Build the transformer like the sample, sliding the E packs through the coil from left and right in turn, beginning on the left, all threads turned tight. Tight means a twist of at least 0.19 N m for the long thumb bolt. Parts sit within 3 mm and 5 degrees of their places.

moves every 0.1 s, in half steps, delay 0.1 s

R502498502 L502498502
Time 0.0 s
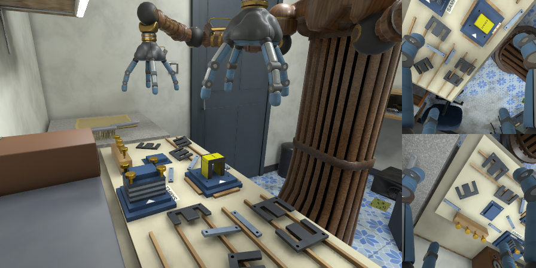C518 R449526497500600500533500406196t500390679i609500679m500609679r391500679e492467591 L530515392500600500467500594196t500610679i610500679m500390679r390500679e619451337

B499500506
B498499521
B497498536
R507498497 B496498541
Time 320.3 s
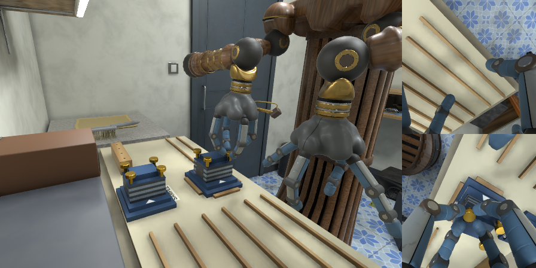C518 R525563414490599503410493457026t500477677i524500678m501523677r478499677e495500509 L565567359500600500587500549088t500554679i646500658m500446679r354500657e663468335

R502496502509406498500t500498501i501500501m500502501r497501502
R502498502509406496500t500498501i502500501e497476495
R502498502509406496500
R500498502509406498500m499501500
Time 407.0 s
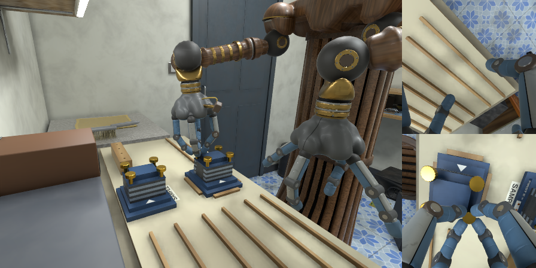C518 R500565418511599497401511511019t500481678i519499678m502519677r481501678e489497525 L565567359500600500587500549088t500554679i646500658m500446679r354500657e663468335

Rt501517490m490477486
Rt501516490r523490485
Rt501516490
Rt501516490i475510484
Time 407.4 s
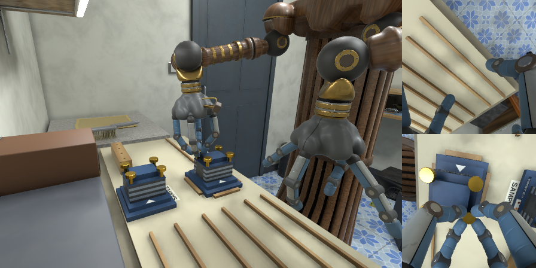C518 R500565418511599497401511511019t500481677i519499677m501519677r481500678e489497525 L565567359500600500587500549088t500554679i646500658m500446679r354500657e663468335

Rt501516490
R501494504t501516490r524490485
Rt501516490
Rt501516490
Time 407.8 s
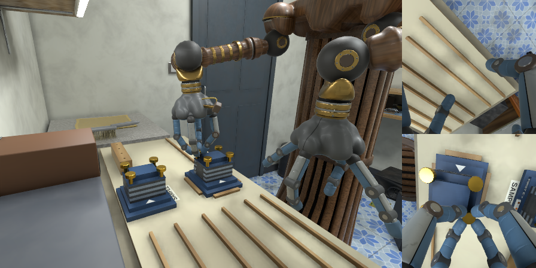C518 R500565418511599497401511511019t500481677i519500677m500519677r481499678e489497525 L565567359500600500587500549088t500554679i646500658m500446679r354500657e663468335

Rt501516490
Rt501516491i476507485m494478486r523493485
R501494504498500498500t501508496i488504494m496489494r511496494
R501494504498498500500t500499500i500501500m499500500r500499500
R501492504500496500500i501500500m500501500r499500500
R501490504500494500500t500499500i501500500m500501500r499500500
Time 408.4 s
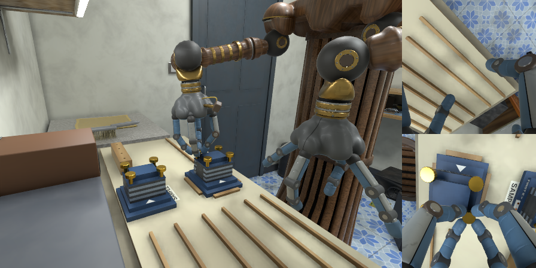C518 R500564418511599497401511508023t500479678i522500679m500521678r479499679e489497525 L565567359500600500587500549088t500554679i646500658m500446679r354500657e663468335

R501490504498476500500t500498499i501500499m500501499r498500499
R501492504494450501500i501500499m500502500e499490494
R502494502491434502500m500502500r498500500
R502494502491430502500r497500500
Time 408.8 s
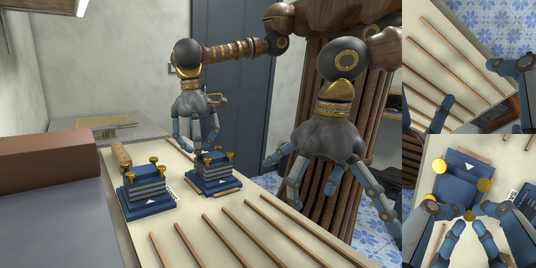C518 R500563418511599496405510469026t500477677i522500678m500523678r478499678e488495526 L565567359500600500587500549088t500554679i646500658m500446679r354500657e663468335

R502496502494450501500t500499501i502500501m500502501r497500501
R502498502498478502500t500498502i502500501m500502501r497501501
Rt500498501i503500501m500502501
hold
